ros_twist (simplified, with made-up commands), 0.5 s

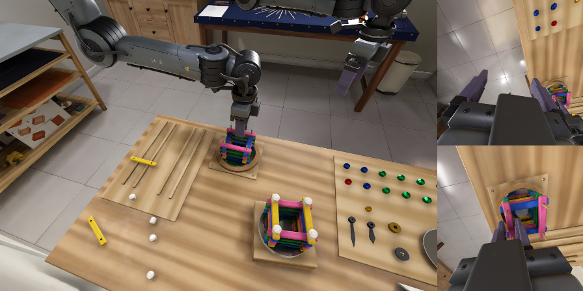R 418 11 94, 0 0 -100, 45 -90 0, 23. L 594 270 220, 0 0 -100, 0 -100 0, 94. Base. Camera 705 -351 556, -48 44 -76, 70 71 -3

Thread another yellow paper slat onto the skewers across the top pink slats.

right_twist: {linear: {x: -0.060, y: -0.089, z: 0.080}, angular: {x: 0.00, y: 0.00, z: 0.00}}
right_gripper: {position: 0.023}
left_twist: {linear: {x: 0.000, y: 0.000, z: 0.000}, angular: {x: 0.00, y: 0.00, z: 0.00}}
left_gripper: {position: 0.094}
cmd_vel: {linear: {x: 0.000, y: 0.000}, angular: {z: 0.000}}
